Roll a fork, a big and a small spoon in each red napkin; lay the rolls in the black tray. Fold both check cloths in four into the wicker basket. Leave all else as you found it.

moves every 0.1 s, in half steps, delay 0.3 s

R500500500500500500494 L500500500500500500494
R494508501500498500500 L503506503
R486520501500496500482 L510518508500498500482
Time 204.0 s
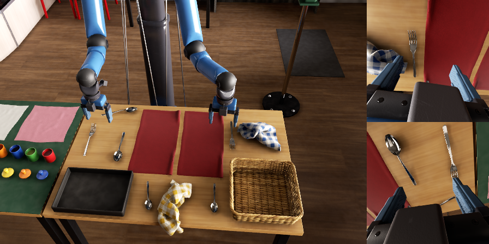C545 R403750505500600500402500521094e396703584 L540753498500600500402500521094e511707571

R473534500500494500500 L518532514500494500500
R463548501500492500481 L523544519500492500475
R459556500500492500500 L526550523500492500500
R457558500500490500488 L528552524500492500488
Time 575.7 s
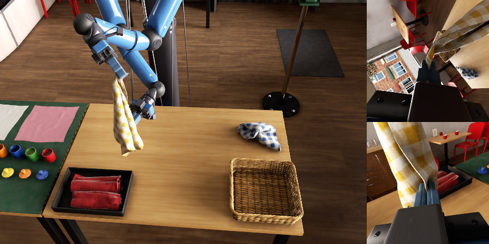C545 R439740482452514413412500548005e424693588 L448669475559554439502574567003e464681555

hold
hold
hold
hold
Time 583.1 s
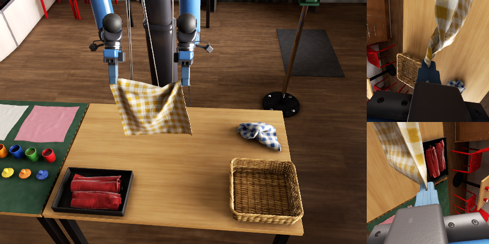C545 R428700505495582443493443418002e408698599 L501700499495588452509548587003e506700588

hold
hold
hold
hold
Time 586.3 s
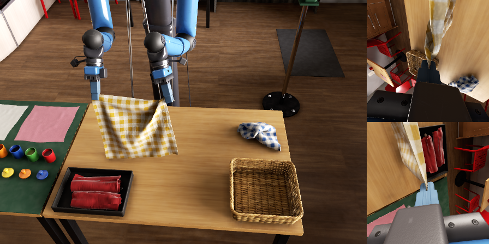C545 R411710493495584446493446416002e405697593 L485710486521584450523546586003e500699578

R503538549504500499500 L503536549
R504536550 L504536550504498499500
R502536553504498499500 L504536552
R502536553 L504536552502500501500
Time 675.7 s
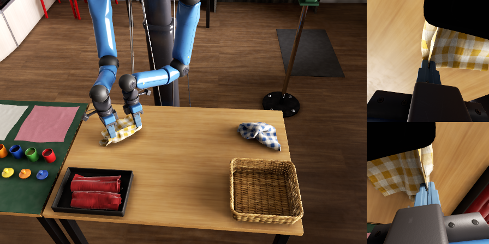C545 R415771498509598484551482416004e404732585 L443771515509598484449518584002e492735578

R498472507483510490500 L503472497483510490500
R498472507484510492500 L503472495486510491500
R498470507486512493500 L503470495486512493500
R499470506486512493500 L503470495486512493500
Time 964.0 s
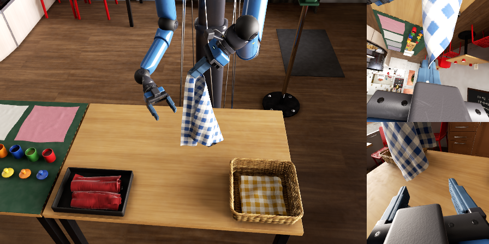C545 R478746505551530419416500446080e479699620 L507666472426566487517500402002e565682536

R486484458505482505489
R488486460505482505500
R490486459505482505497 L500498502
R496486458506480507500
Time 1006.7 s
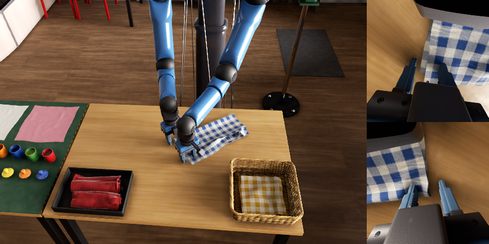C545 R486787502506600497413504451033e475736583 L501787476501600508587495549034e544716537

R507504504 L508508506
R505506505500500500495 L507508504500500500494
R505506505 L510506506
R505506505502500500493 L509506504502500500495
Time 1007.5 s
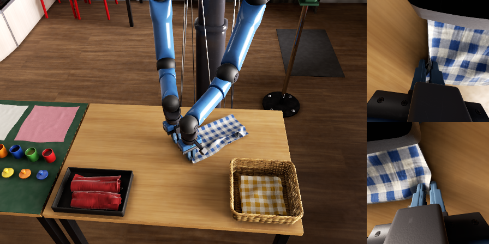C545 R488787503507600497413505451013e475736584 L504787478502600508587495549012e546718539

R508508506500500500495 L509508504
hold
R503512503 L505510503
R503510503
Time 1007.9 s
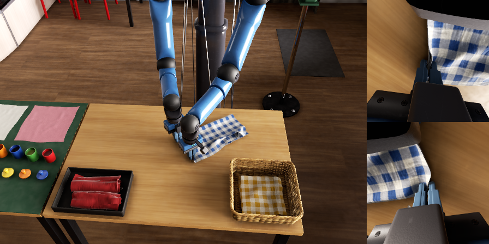C545 R489786504507600496413504451006e476736585 L505787479501600508587495549007e548719540

hold
R502510501502498500490
hold
hold
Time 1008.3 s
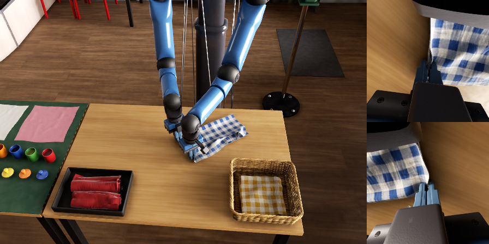C545 R490787504507600496413504451003e476737585 L505787479501600508587495549007e548720541

hold
R500504502502500501500 L504508501
R500500502 L505504503
R502494501 L505496503
R505488503 L505488503
R505482503 L505482503498500500495
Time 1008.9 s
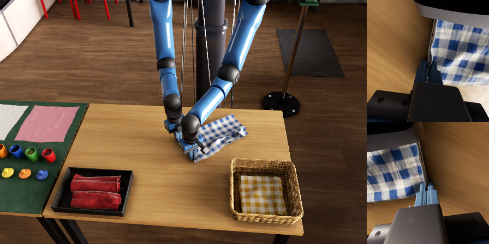C545 R490786504507600497413505451002e476737585 L505787479501600508587495549007e548720540

R505480505499500502500 L505478505499500502500
R508478506497500503500 L507476504499500504500
R508476506497500505500 L510474506497500505500
R512472507498500507500 L514472507497500505500
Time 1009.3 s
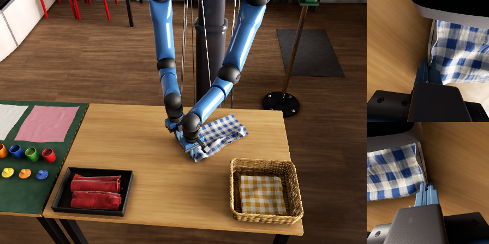C545 R491784505507600498413505451002e476737585 L506785479501600508587495549006e549721542

R516470508498500507500 L516470508497500505500
R517472510497502505500 L516472508497500505500
R514472509497500505500 L514474509497498505500
R510478508497500505500 L510478508497498505500
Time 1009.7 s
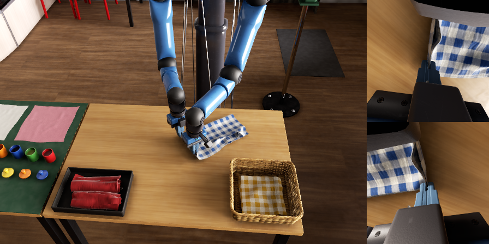C545 R493778506502600495413500451002e477737586 L509778481497600506587500549003e553725546

R507486504 L508486506
R505492503 L505494503
hold
hold
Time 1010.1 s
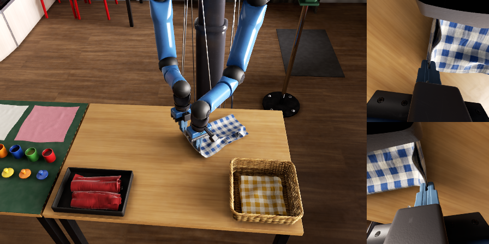C545 R496773508499600493413495451002e478737586 L511773482494600503587504550003e555727548

hold
hold
hold
R500502500 L500500500
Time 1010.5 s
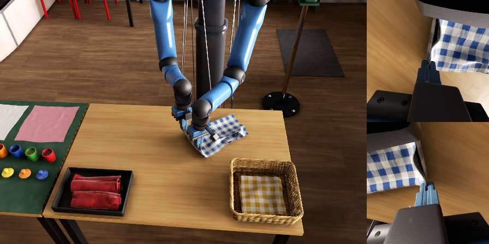C545 R496772508499600493413495451002e478737586 L512773483494600503587504550003e556727549

Re499492504 Le502492501
Re499482506 Le503484503
Re498476507 Le503478503
Re498472509 Le503474503
Re498468509 L500502500e503468503
Re498464509 L500502500e503464503
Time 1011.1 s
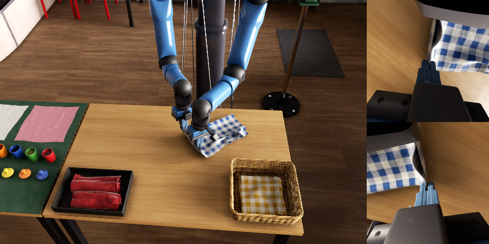C545 R496772508499600493413495451002e478734587 L512772482494600503587504550003e556724549

Re498462509 Le503462503
Re498462507 Le503462503
Re499462506 Le502462501
Re499464504 Le502464501
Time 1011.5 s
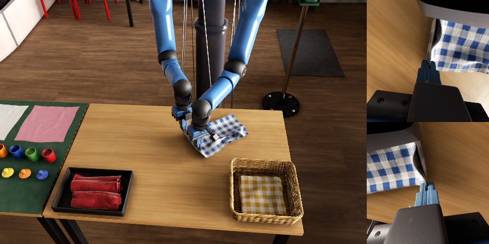C545 R496772508499600493413495451002e478726589 L512773482494600504587504550003e556716549

Re499468504 Le500466500
Re499472502 L500498500e500472500
R500498500e500478502 Le500478500
Re500484502 Le500484500
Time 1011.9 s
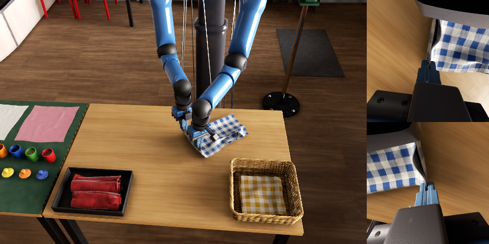C545 R496772508499600493413495451002e477719589 L512773483494600503587504550003e556710549

L500498500
hold
hold
hold
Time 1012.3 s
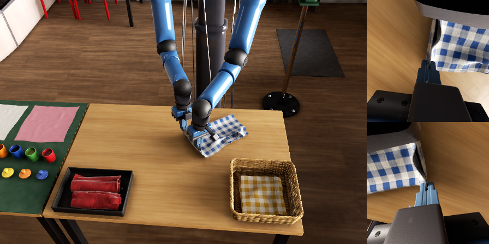C545 R496772508499600493413495451002e477714590 L512773483494600503587504550003e556704549

R508486506499500502500 L507486504499500502500
R517474510497500505500 L517472510497500505500
R527466516497500505500 L527464516498500507500
R532462521495500505500 L531460519496500507500
R537464524496500507500 L536462522496500507500
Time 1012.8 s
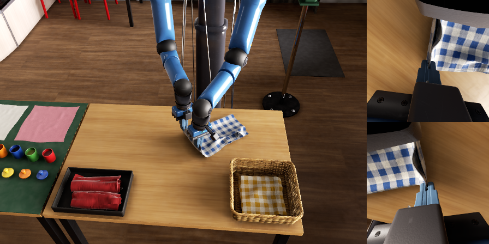C545 R498770509498600492413494451002e478714591 L513771483492600503587505550003e558706552

R539470524498500507500 L539468524497500505500
R536476522497500505500 L536476520497500505500
R531482519497500505500 L531482517497500505500
R524488515 L524488515
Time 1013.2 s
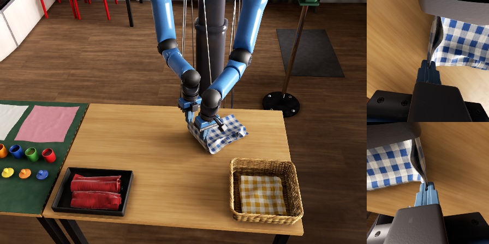C545 R504763513493599489413489452002e479715593 L519763487487599500586511549003e563710558

R517492510500500502500 L519492510499500502500
L510496506
R502498501
hold
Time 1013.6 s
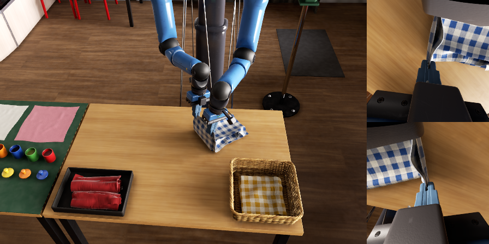C545 R512759517490599487414485452002e480715594 L527759491484599498586515549003e569713565

hold
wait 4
R498500500 L498500499
R494500501498502500500 L494500499 B500501501
R488500503 L488500501500502500500 B500503503
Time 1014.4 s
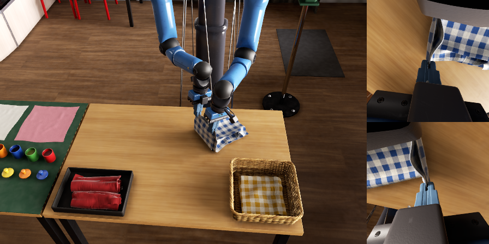C545 R512759517490599488414485452002e480715593 L528758491484599498586515549003e569713565

R480500503500502500500 L480500503 B500505506
R474500504500504502500 L474498502500502500500 B500507508
R470498505500504502500 L467498502500504500500 B500509510
R466498506500504500500 L460500504500506502500 B500510511
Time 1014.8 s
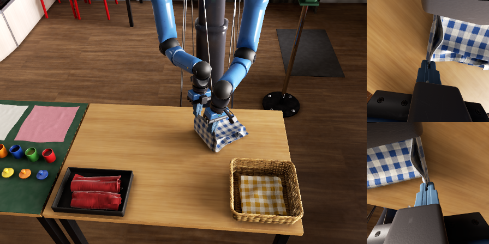C545 R512759517490599487413485452002e481715594 L527759491484599498586515549003e570712565

R459500508500506500500 L454500505500506502500 B500512513
R453500509500506502500 L448498506500506500500 B500513514
R451500510500506502500 L446498505500506500500 B500514516
R449500510500508500500 L444498505498506500500 B500515516
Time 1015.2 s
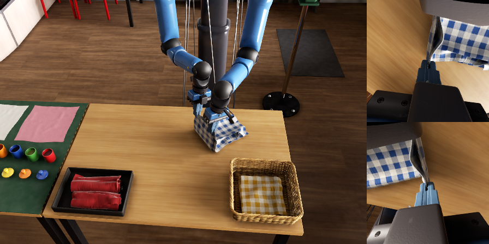C545 R512759517490599487413485452002e482715595 L527759491484599498586515549003e572712564

R447498511500508500500 L442500506498506500500 B500515517
R447498511500506502500 L440500506500508502500 B499515517
R447500509500506502500 L440498506500508502500 B499515517
R447500509500508500500 L440498506500506500500 B500516517
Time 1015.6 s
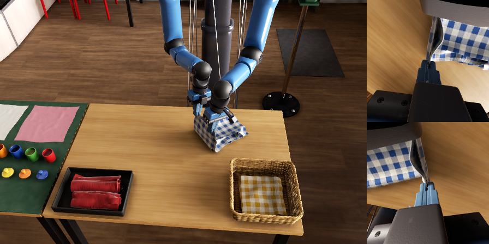C545 R512758517490599487413485453002e487716597 L527759491484599498586515549003e576709561

R447500511498508500500 L444500505500506500500 B500515517
R450500508499506502500 L448500504500506502500 B500514516
R455500509500506502500 L450498504500506502500 B500513514
R459498508500506500500 L453498503498506500500 B500512513
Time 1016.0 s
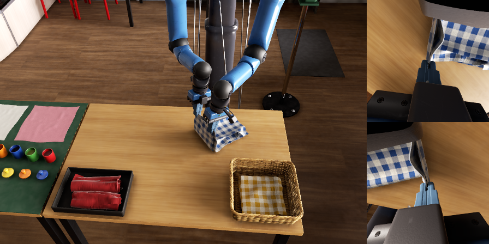C545 R512759517490599487413485453002e492716598 L527759491484599498586515549003e579707560

R463500507500504500500 L460500504498504500500 B500510511
R469500507500504502500 L464498505500504500500 B500509510
R475500506 L472498503500504500500 B500507508
R480500503500502500500 L480500501 B500505506
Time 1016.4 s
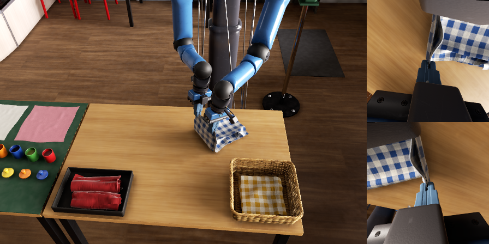C545 R512759517490599487413485453002e497716600 L528759491484599498586515549003e582705559

R488500501500502500500 L488500501 B500503504
R494500501
L498498500
L498500500
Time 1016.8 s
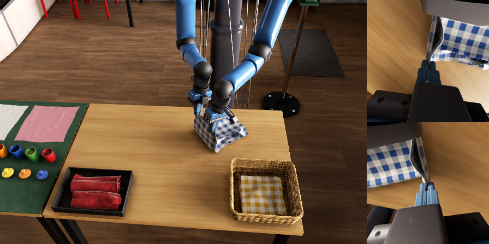C545 R512759517489599487413484452002e501716601 L528759491484599498586515549003e583703558

hold
hold
hold
hold
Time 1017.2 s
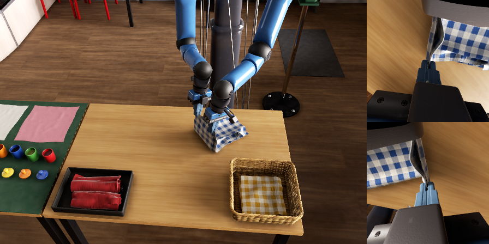C545 R512759517489599487413484453002e501716601 L527759491484599498586515549003e583703558

hold
R510500506 L510500506
R521500511 L521502511
R531502517 L533504517
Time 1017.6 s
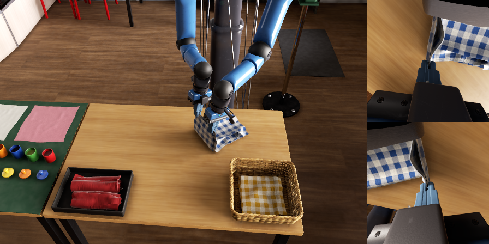C545 R512759517489599487413484453002e501716601 L528759491484599498586515549003e583703558

R538506522 L538504522
R542508523 L541506523
R542508523501500498500 L540510521
R540510521 L540512521
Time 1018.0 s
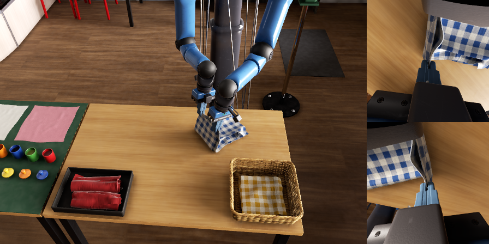C545 R518759520489599487413484453002e500716602 L533759494484599498586515549003e586705561

R538512522 L538512522500498498500
R538516522 L538514522
R538520522 L538518520
R538522522 L536522520
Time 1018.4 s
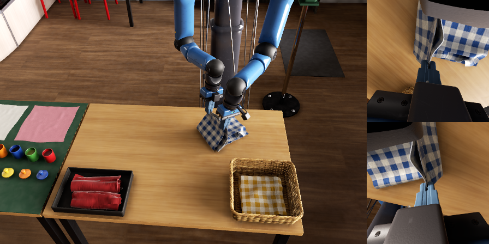C545 R527761525490599488413485453002e499716603 L542761499484599498586515549003e593709567

R538524522 L536524520
R536524520 L535524518
R533526519 L533524519
R533526519500498500500 L531524517
